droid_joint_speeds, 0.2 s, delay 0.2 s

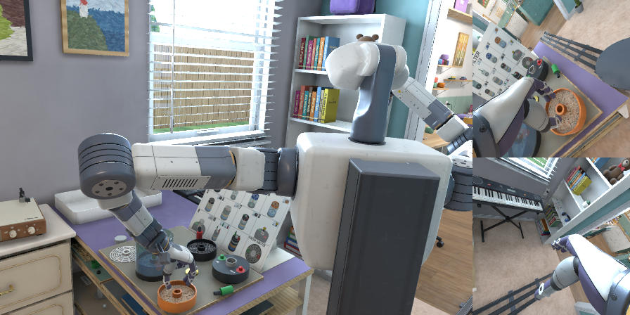R joints 94 35 -56 92 -116 103 -134, 605 -179 490, 0 0 -100, 100 0 0, 96, tips 15 -12 123, 21 106 124, 4 106 125, -13 107 122, -28 104 102. L joints 74 125 -126 124 125 -27 -102, 184 426 76, 12 8 -99, -56 83 0, 41, tips 15 -19 124, 24 -75 126, 6 -75 125, -10 -40 66, -22 -39 59. Torso joints 743. Camera -760 261 710, 97 2 -26, 4 -100 7

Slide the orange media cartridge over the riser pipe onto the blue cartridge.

[0.00, 0.00, 0.00, 0.00, 0.00, 0.00, 0.00, 0.00, 0.000, 0.000, 0.000, 0.000, 0.000, 0.000, 0.000, 0.000, 0.000, 0.000, 0.000, 0.000, 0.000, 0.000, 0.000, 0.06, -0.04, -0.10, -0.04, 0.01, 0.04, -0.04, 0.75, 0.001, -0.015, 0.000, 0.000, 0.025, 0.000, 0.000, 0.021, 0.000, 0.000, 0.000, 0.000, 0.000, 0.000, 0.000, 0.000]
